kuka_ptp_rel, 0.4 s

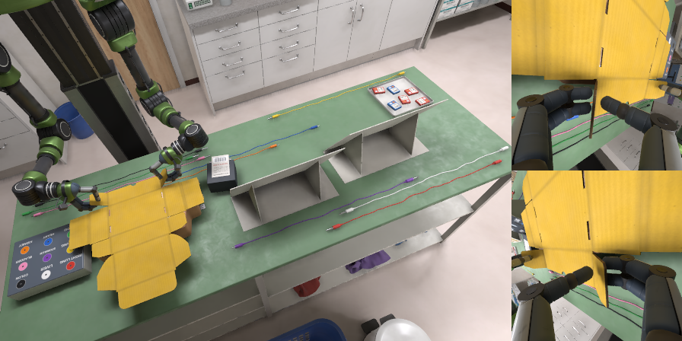R joints 14 -9 110 79 -94 91, 454 -114 109, 24 59 -77, -4 -79 -61, 11, tips 0 -13 129, 12 14 131, -12 15 128. L joints 19 -1 102 81 -105 89, 469 148 110, 17 -62 -77, -5 -78 62, 10, tips 0 14 128, 12 -14 129, -12 -14 130. Torso joints 694. Base. Camera 1289 301 1078, -57 17 -81, 41 91 -9

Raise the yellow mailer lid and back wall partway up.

R: PTP_REL {A1 1.88, A2 0.70, A3 1.92, A4 0.13, A5 -2.45, A6 2.39}
R: GRIP(45.3)
R: SET_thumb({thumb_x 0.0, thumb_y -6.2, thumb_z 0.0})
R: SET_index({index_x 0.0, index_y 7.9, index_z 0.0})
R: SET_middle({middle_x 0.0, middle_y 6.8, middle_z 0.5})
L: PTP_REL {A1 1.59, A2 0.88, A3 1.42, A4 0.48, A5 -1.91, A6 1.81}
L: GRIP(44.8)
L: SET_thumb({thumb_x 0.0, thumb_y 8.4, thumb_z 0.6})
L: SET_index({index_x 0.0, index_y -8.0, index_z 0.5})
L: SET_middle({middle_x 0.0, middle_y -8.1, middle_z 0.5})
